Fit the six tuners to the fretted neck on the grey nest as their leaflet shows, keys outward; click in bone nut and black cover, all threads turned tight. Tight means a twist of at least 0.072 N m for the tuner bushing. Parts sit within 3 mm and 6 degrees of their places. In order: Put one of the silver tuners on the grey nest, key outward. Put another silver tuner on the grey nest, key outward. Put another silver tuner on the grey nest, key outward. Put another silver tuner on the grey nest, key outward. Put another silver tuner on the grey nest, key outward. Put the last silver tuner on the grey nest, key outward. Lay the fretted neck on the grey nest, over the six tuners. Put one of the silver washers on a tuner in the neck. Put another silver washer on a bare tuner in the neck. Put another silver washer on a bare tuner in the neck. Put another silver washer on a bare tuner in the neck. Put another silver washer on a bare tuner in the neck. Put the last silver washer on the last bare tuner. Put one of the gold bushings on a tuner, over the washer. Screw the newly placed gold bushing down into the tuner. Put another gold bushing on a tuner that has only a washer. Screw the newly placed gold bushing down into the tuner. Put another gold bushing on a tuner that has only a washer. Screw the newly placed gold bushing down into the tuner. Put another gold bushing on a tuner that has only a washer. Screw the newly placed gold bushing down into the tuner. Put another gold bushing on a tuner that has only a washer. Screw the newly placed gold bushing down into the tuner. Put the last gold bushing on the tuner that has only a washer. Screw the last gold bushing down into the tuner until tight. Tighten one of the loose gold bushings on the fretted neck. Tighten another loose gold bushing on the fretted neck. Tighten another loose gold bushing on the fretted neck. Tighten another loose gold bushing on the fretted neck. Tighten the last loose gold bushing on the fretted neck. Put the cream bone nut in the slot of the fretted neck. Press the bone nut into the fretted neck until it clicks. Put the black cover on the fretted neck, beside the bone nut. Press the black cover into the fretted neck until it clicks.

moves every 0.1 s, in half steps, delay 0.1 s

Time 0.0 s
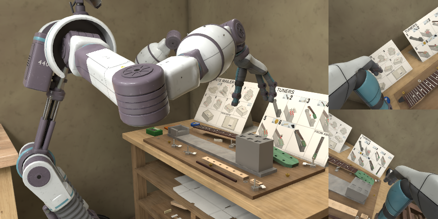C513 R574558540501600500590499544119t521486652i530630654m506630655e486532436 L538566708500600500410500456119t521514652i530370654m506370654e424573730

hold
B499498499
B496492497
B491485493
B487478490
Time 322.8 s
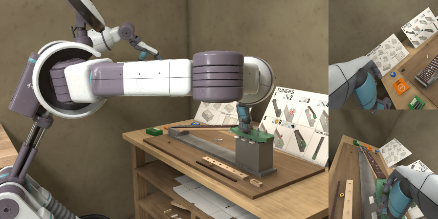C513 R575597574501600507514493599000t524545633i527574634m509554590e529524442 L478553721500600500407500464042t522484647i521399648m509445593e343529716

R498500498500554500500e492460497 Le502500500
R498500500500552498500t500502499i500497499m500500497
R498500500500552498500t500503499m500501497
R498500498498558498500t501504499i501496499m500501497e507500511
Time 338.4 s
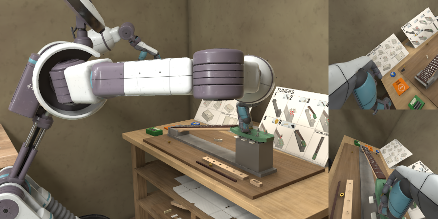C513 R575596574501600507505493600000t524543633i527571636m509554593e530524444 L478552721500600500407500464042t522484647i521399648m509445593e343530716

R498504498500524502500t500505498i501496498m500499496
R498502498498544500500i501495498m500500496
R498502496498552498500t501505498m500500496
R498502498500552498500t501506498i501494498m500500496e491464493
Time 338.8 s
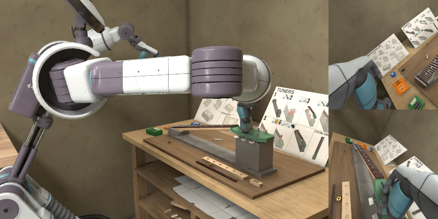C513 R575597574501600506525493597000t524543633i527571635m509554588e530523443 L478552721500600500407500464042t522484647i521399648m509445593e343530716

R498502498500550500500t501506497i501493497m500500496e494468497
R496502498500550500500t500507497m500500496
R496502498500554498500
R496502498500560498500t501507497m500500497e509500515
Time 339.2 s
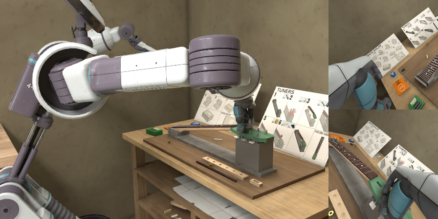C513 R575597574503600506558493581000t524544633i527571636m509554583e528517442 L478553721500600500407500464042t522484647i521399648m509445593e343530716

R496502500498566498500
R496502500498576498500m500501497
R496502500498586498500e538500566
R496502502498592498500
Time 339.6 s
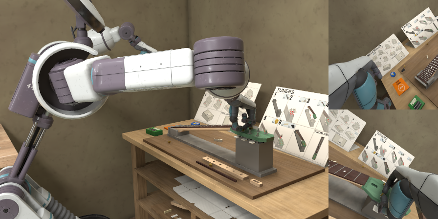C513 R575597573506600504591493541000t525544633i527571636m509555580e531518447 L478552721500600500407500464042t522484647i521399648m509445593e343530716

R496502504496598498500e550490607
R496502504496602498500e549490621
R496502504496602498500m500501500
R496502504494578499500t500503499i500497499e531506599
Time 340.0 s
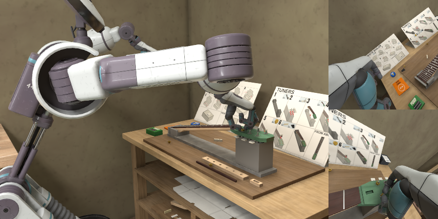C513 R574597573507600500596493471000t524544633i527571636m509555579e541517466 L478552721500600500407500464042t522484647i521399648m509445593e343529716

R498500504494540499500t501500500i500501500m500499500
Rt500499500m500499500
R500502500498502500500i500501500
Rt500498500i500501500
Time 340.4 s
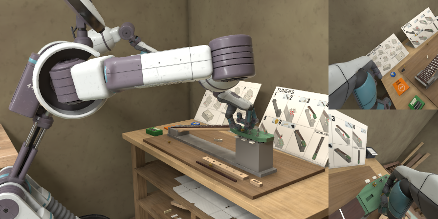C513 R574597573507600496584493447000t525543633i527572636m509555579e544518479 L478552721500600500407500464042t522484647i521399648m509445593e343530716

R500500500t500497500i500502500
Rt500497500i499503500
R500500500500496500500t500499500i499503500m500500503
R502500500500462502500m500500507
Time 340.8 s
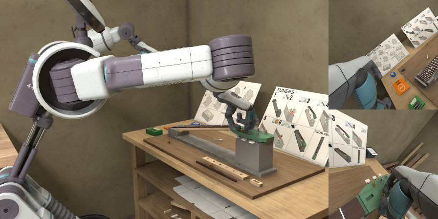C513 R574597573506600496585492447004t524541633i526575636m509555579e545518479 L478552721500600500407500464042t522484647i521399648m509445593e343530716

R502500498500422502500m500500507e474492415
R503498494502402500500i500500499m500500508e460488388
R502498496504398500500m500500507
R502498498504398500500e450510385
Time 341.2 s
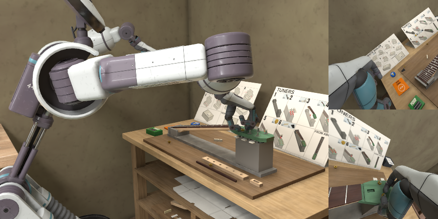C513 R574597573507600498600493500004t524541633i526576635m509554589e540516465 L478552721500600500407500464042t522484647i521399648m509445593e343530716

R502500500504402502500
R504500500504414502500m500500501e458494428 Le500498500
R504500500504424502500e470484453 Le502500500
R502498500504432502500
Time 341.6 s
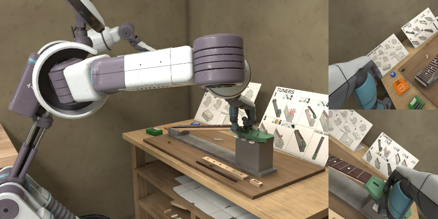C513 R575597573506600502578494562004t524541633i527575635m509554592e531517447 L478552721500600500407500464042t522484647i521399648m509445593e343529716

R504498500504442502500e486486481
R504500500504448502500
R504498502504452502500
R502498502504452502500t500503500i500497500
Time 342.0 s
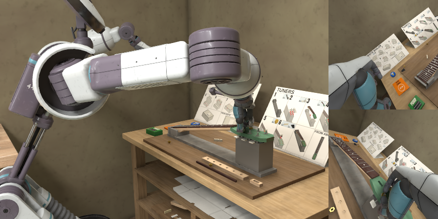C513 R575597574504600505546494589004t524541633i527576635m509554592e528514443 L478552721500600500407500464042t522484647i521399648m509445593e343530716

R502498502502450502500t500505500i501496500
R502500502502450502500i501495500
R502500504502454502500t500504500i500501500
R500502504502470502500t500501499i500499499
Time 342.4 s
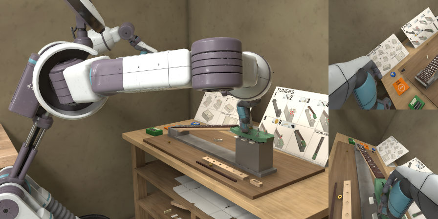C513 R575597574501600507512493599000t525544634i527572636m509554592e530518444 L478552721500600500407500464042t522484647i521399648m509445593e343530716

R500502502500494502500t500502498i500497498m500500497
R500502500500520502500m500499496
R500500498500540500500t500503499i501496499m500500496
R500500498500550500500t500504499m500500496e489456493
